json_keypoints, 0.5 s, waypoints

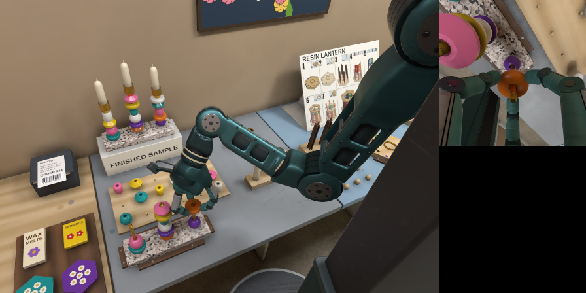R 149 335 125, 1 -1 -100, 71 -71 1, 37, tips 0 -27 151, 24 14 151, -23 13 152. Base. Camera -283 315 730, 73 -7 -68, -7 -100 3
{"arm": {"points": [148.4, 336.8, 244.7, 129.1, 355.5, 124.3, 169.6, 315.1, 125.1], "thumb": [0.0, -26.6, 151.5], "index": [23.7, 13.7, 151.4], "middle": [-23.2, 13.4, 151.5]}, "base": [0.0, 0.0, 0.000]}

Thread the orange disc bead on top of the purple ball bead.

{"arm": {"points": [148.5, 335.9, 192.9, 134.3, 350.2, 72.7, 164.3, 319.9, 73.1], "thumb": [0.0, -16.0, 147.5], "index": [10.6, 5.7, 145.4], "middle": [-9.6, 5.3, 145.5]}, "base": [0.1, 0.0, 0.001]}
